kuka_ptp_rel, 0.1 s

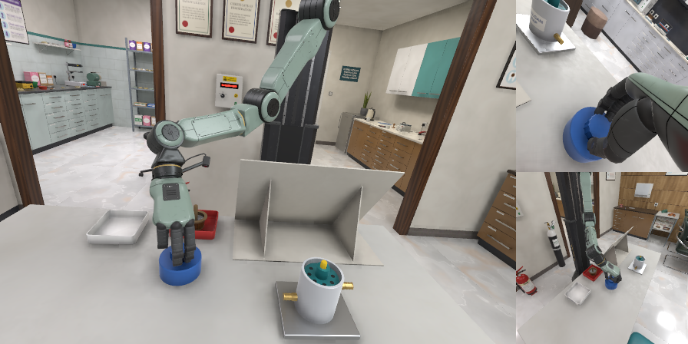R joints 46 33 51 36 -70 -74, 599 -358 64, 0 0 -100, 94 34 0, 38, tips 19 25 148, 31 83 150, 7 83 149, -13 50 71. Torso joints 837. Base. Camera 1063 -243 445, -93 9 -35, 5 99 10

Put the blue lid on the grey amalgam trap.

PTP_REL {A1 -0.02, A2 0.22, A3 1.64, A4 -0.26, A5 -2.42, A6 0.21}
GRIP(24.0)
